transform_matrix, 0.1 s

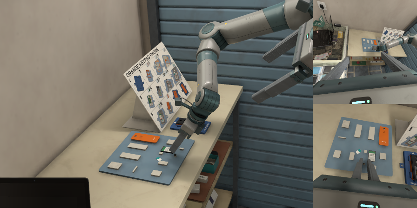R 602 -355 901, 41 -34 -85, -64 -77 0, 18. L 515 111 1360, 38 -65 -66, -61 -71 35, 128. Base. Camera 996 878 1757, -24 -86 -46, -95 30 -8
right matrix: 0.651 -0.642 0.405 0.602 -0.543 -0.767 -0.343 -0.355 0.531 0.003 -0.848 0.901; gripper: 0.018
left matrix: 0.696 -0.611 0.378 0.515 -0.275 -0.713 -0.645 0.111 0.664 0.345 -0.664 1.360; gripper: 0.128
base: 0.000 0.000 0.000

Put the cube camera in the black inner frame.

right matrix: 0.650 -0.642 0.406 0.604 -0.545 -0.767 -0.339 -0.355 0.529 -0.001 -0.849 0.887
left matrix: 0.695 -0.611 0.379 0.515 -0.275 -0.713 -0.645 0.111 0.664 0.345 -0.664 1.360
